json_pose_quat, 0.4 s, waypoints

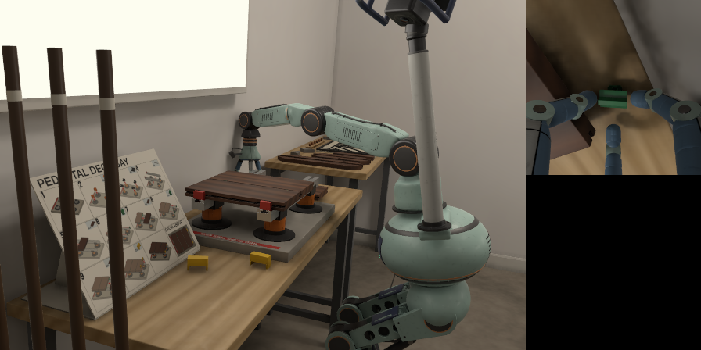R 609 -243 28, -7 11 -99, 50 -86 -13, 43, tips 0 -29 147, 26 15 147, -25 15 147. Base. Camera -100 1584 499, 33 -92 -22, -94 -34 5
{"arm": {"position": [0.609, -0.243, 0.028], "rotation": [0.062, -0.964, -0.259, 0.018], "gripper": 0.043, "thumb": [0.000, -0.029, 0.147], "index": [0.026, 0.015, 0.147], "middle": [-0.025, 0.015, 0.147]}, "base": [0.000, 0.000, 0.000]}

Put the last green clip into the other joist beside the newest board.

{"arm": {"position": [0.610, -0.243, 0.028], "rotation": [0.062, -0.964, -0.259, 0.017], "gripper": 0.033, "thumb": [0.000, -0.024, 0.147], "index": [0.022, 0.012, 0.147], "middle": [-0.020, 0.012, 0.147]}}
